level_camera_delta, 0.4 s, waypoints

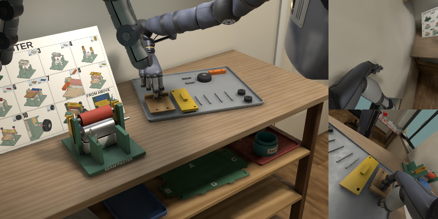R -50 584 1179, 0 100 0, 24 0 -97, 27, tips 15 26 124, 23 68 125, 6 68 125, -10 40 66, -21 39 60. L -81 105 286, 0 100 0, 99 0 -12, 96, tips 15 12 123, 21 -106 124, 4 -106 125, -13 -107 122, -28 -104 102. Base. Camera 619, -2 48 88, 100 4 0

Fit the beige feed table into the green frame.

R500501500500500500490t500506500i500496500m500495500r499500500l500500501 L500500500 B500500500
